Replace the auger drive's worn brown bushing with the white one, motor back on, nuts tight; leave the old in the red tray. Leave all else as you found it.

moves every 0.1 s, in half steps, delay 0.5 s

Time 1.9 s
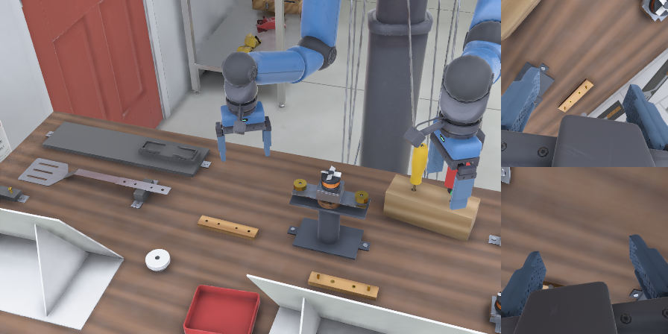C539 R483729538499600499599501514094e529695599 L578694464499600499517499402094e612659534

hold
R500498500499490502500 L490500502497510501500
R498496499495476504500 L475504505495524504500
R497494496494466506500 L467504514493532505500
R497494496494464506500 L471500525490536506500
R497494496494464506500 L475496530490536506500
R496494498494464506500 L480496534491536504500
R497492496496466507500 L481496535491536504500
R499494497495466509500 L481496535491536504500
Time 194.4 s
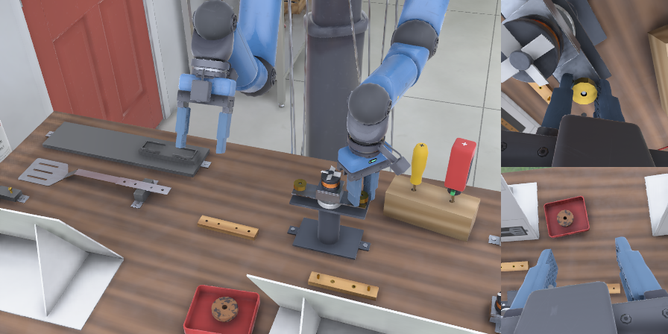C539 R466674474484582446403497524066e490685557 L544717484500600500591500541027e579668555

L502498501500522500500
L501498503500520500500
L502498501500512500500
hold
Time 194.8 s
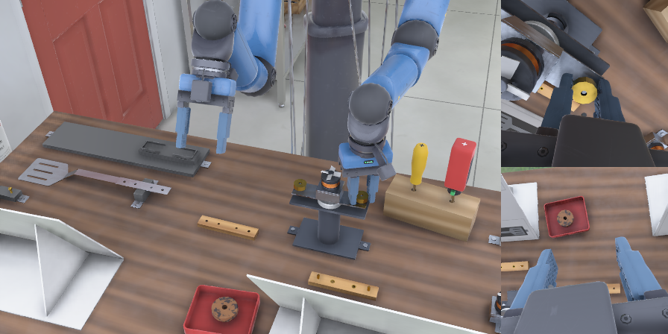C539 R466674474484582446403497524066e490685557 L544717484500600500600500508027e579668555

hold
L502498501500500500510
L502498501500500500509
hold
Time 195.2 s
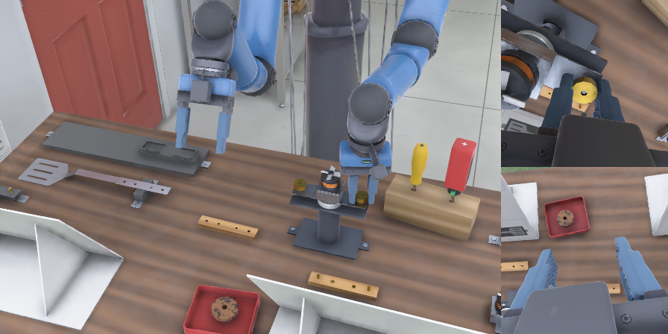C539 R466674474484582446403497524066e490685557 L544717484500600499600500492026e579668555

hold
hold
hold
L499500502500494500500
L497500501500456500500
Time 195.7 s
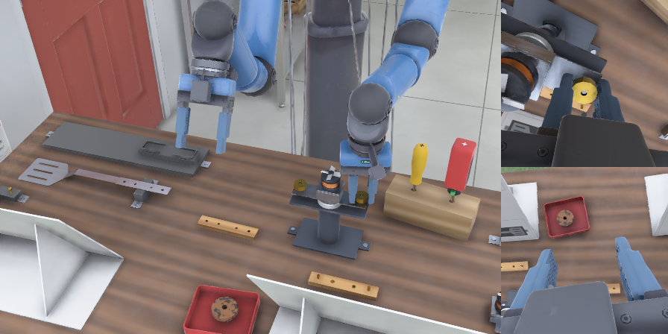C539 R466674474484582446403497524066e490685557 L544717484500600500600500491026e579668555

L498500499500416500500
L500500500500398500500
L502498501500394500500
L502498501500392500500
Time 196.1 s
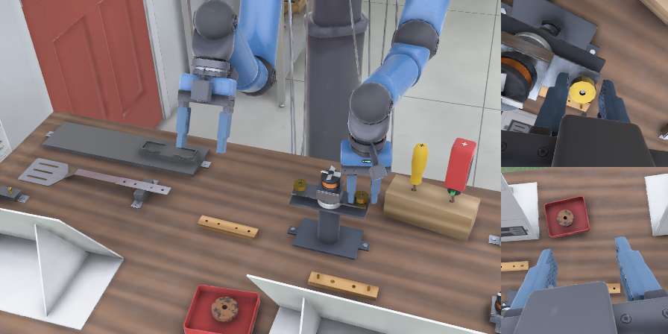C539 R466674474484582446403497524066e490685557 L544717484500600500600500491035e579668555

L500500500502394501500
L499500502502394501500
L500498500500394500500
L500500500500394500500
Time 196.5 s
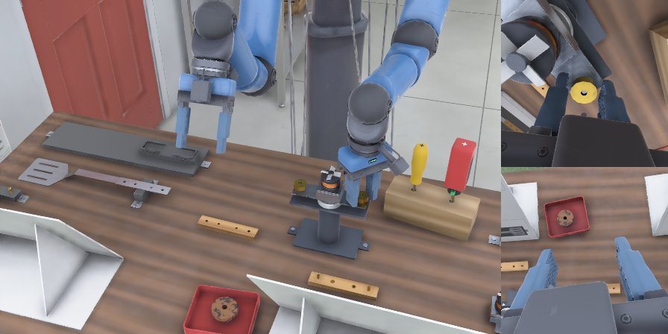C539 R466674474484582446403497524066e490685557 L544717484500600500586500551035e579668555

L500500500500394500500
L499500502500394500500
L499498502500394500500
L500498500500394500500
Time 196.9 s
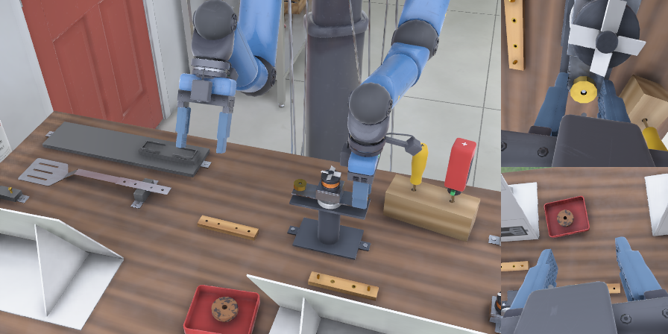C539 R466674474484582446403497524066e490685557 L544717484500600500522500597035e579668555

L500500500500392500500
L500500500500394500500
L502500501499394502500
L502498501499394502500
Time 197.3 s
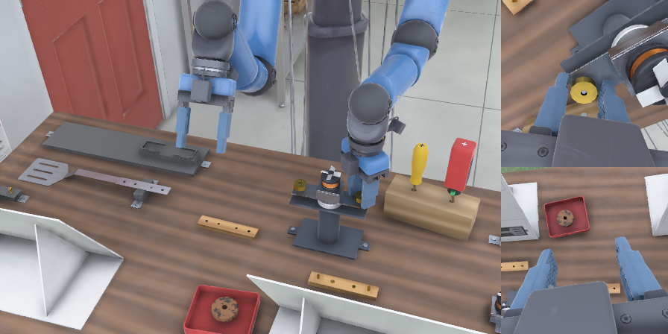C539 R466674474484582446403497524066e490685557 L544717484500600500445500584035e579668555

L500500500502394501500
L500500500502394501500
L500498500500394500500
L499498502500394500500
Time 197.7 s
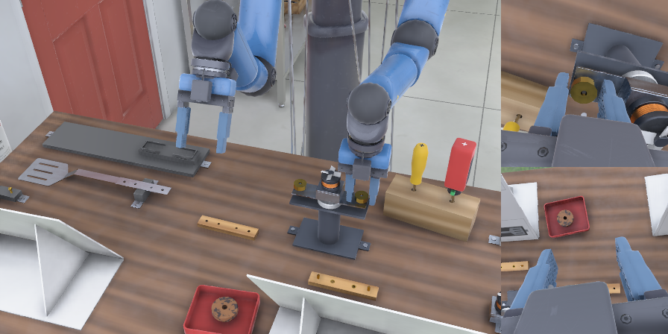C539 R466674474484582446403497524066e490685557 L544717484500600500402500518035e579668555

L499498502500394500500
L500500500500394500500
L500500500500394500500
L502500501500392500500
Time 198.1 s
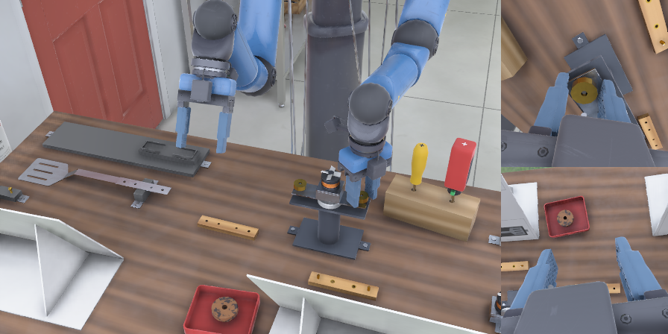C539 R466674474484582446403497524066e490685557 L544717484500600500419500442035e579668555

L502500501499394502500
L500500500499394502500
L500498500500400500500
L499498502500438500500
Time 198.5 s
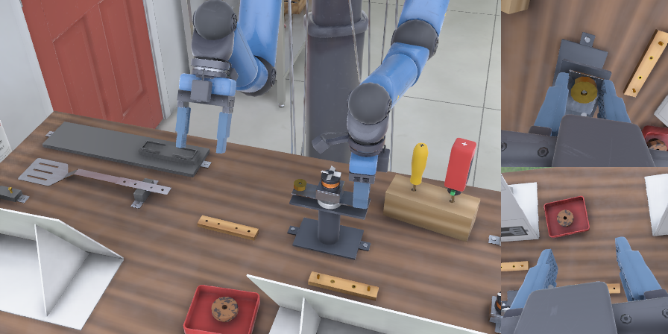C539 R466674474484582446403497524066e490685557 L544717484500600500486500401035e579668555

L499500502500478500500
hold
hold
L500498500500502500477
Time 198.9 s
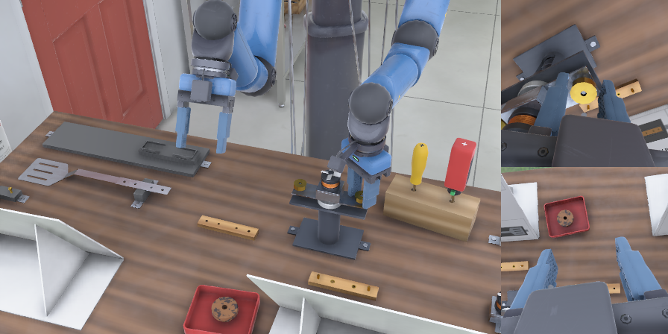C539 R466674474484582446403497524066e490685557 L544717484499600500562500421035e579668555

hold
hold
hold
hold
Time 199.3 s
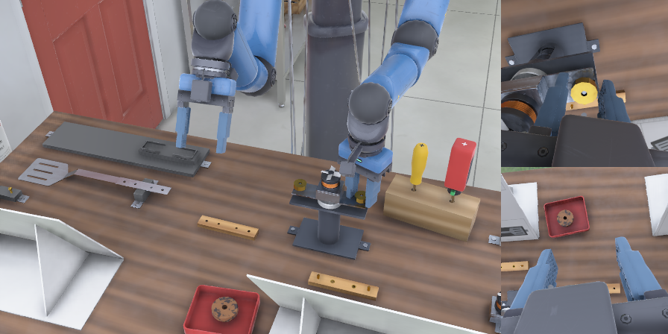C539 R466674474484582446403497524066e490685557 L544717484500600500575500434035e579668555

hold
L500500500500508500500
L500500500500546500500
L500500500500582500500
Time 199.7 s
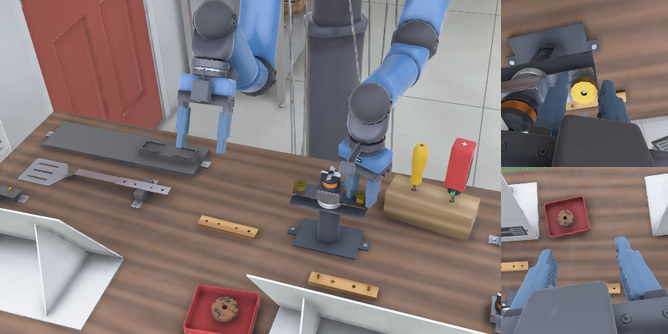C539 R466674474484582446403497524066e490685557 L544717484500600500575500433030e579668555

L500500500500476500500
hold
hold
hold
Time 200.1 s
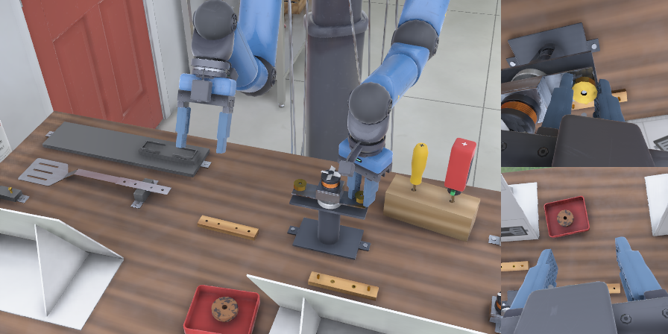C539 R466674474484582446403497524066e490685557 L544717484500600500571500429026e579668555

hold
L502500501500498500516
hold
hold
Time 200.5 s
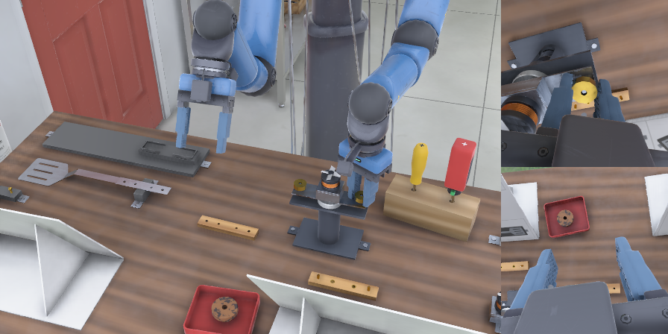C539 R466674474484582446403497524066e490685557 L544717484500600500572500431027e579668555

hold
L500498500
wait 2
L499500502
hold
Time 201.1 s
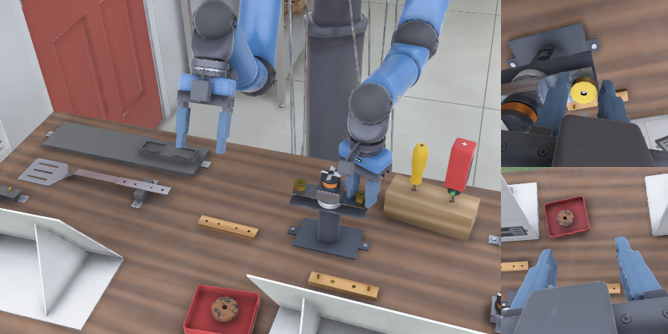C539 R466674474484582446403497524066e490685557 L544717484500600500573500431041e579668555

hold
hold
L500498500500500500470
hold
L500500500
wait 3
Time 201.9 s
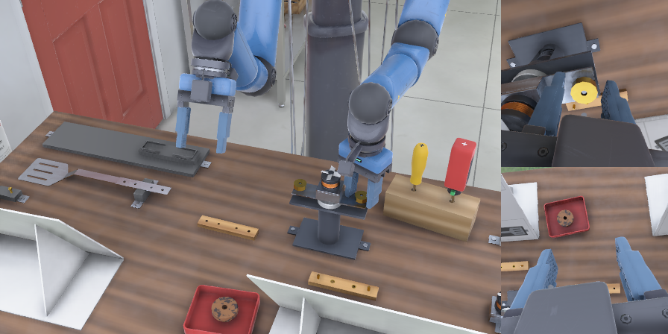C539 R466674474484582446403497524066e490685557 L544717484500600500573500431042e579668555

L500500500500508500500
L500500500500524500500
L500500500500538500500
L500500500500494500500
hold
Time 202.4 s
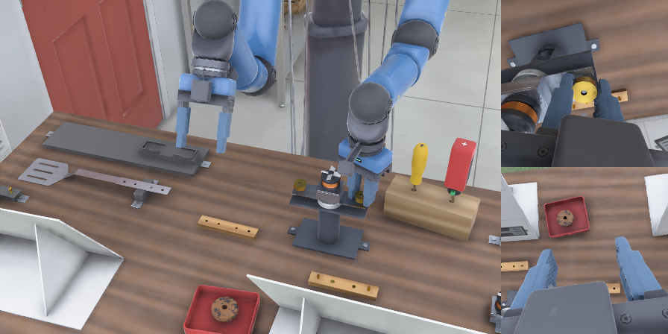C539 R466674474484582446403497524066e490685557 L544717484500600500573500431026e579668555

hold
hold
hold
L500500500500500500516
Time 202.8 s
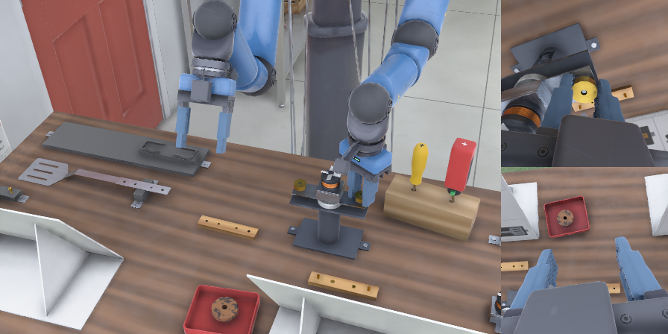C539 R466674474484582446403497524066e490685557 L544717484500600500562500422027e579668555

hold
hold
hold
hold
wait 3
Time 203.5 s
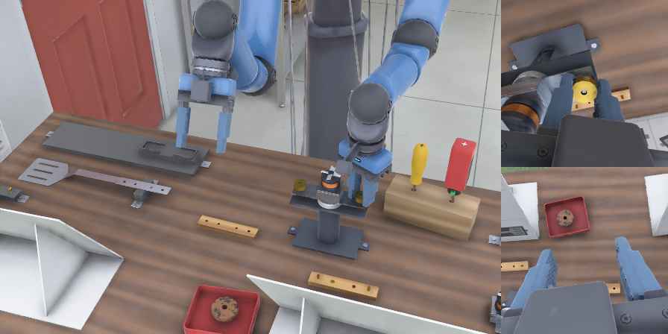C539 R466674474484582446403497524066e490685557 L544717484500600500570500428026e579668555

L501476503
L503456504496504503500
L506456514488516505500
L515468528483526507500
L517476536478530507500
L520482540478530507500
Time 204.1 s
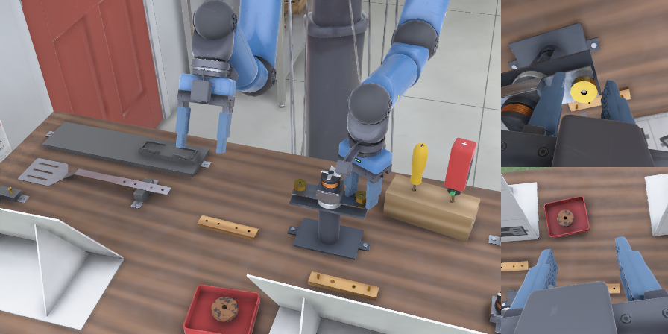C539 R466674474484582446403497524066e490685557 L544717484500600500570500428042e579668555

L519486542478530504500
L520488540478530502528
L518488539477528501500
L518488539477528501500
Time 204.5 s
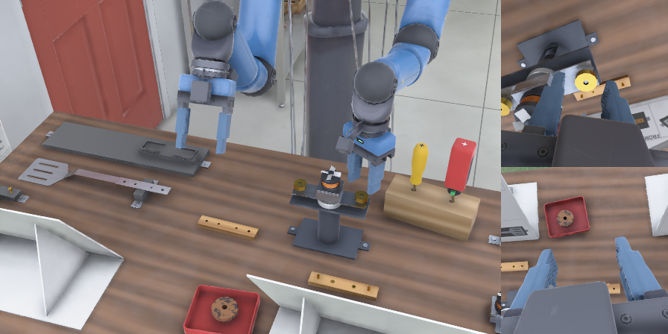C539 R466674474484582446403497524066e490685557 L545708487496600492561497421042e582673560

L517490536479526500500
L515492528482520500500
L509496518491510500500
L502500505497504501500
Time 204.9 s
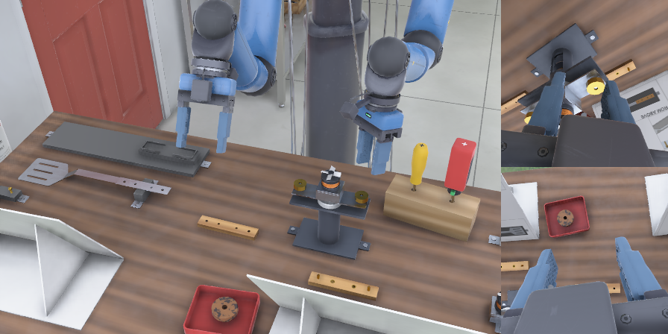C539 R466674474484582446403497524066e490685557 L549705496489597477542484411042e588683573

hold
hold
hold
hold
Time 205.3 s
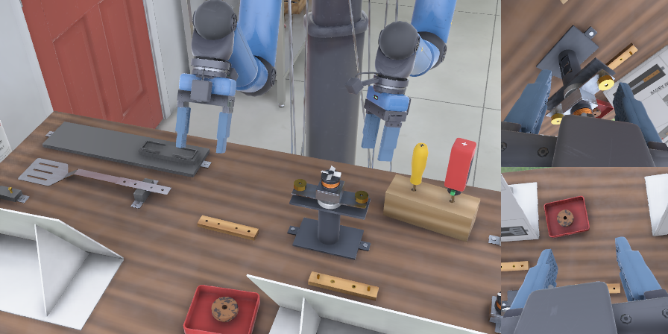C539 R466674474484582446403497524066e490685557 L553702503482592464525469408070e594690585

hold
hold
hold
hold
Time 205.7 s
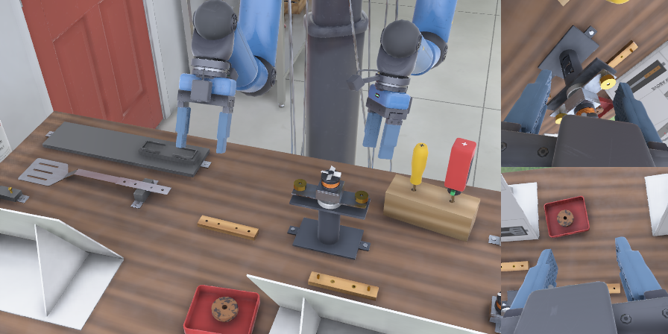C539 R466674474484582446403497524066e490685557 L553703504481591463524468408070e595690587

hold
hold
hold
hold
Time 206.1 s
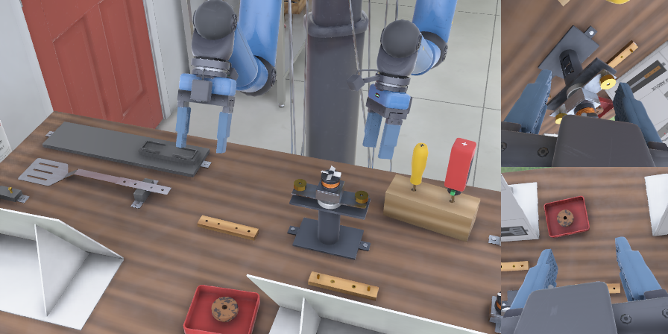C539 R466674474484582446403497524066e490685557 L553703504481591463524468408070e595690586

hold
hold
hold
hold
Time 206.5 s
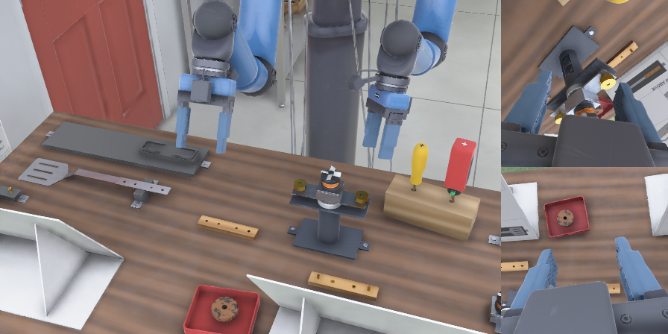C539 R466674474484582446403497524066e490685557 L553703504481591464524468408070e595690586

hold
hold
hold
hold
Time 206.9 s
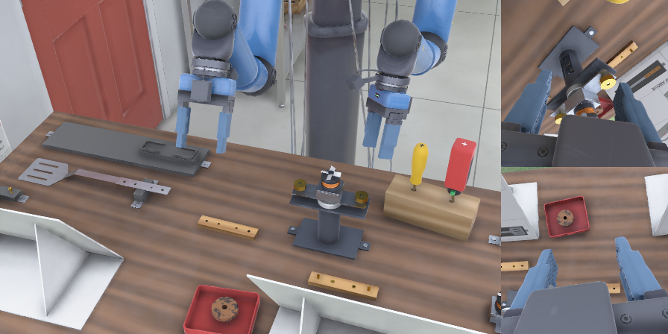C539 R466674474484582446403497524066e490685557 L553703504481591463524468408070e595690586

done
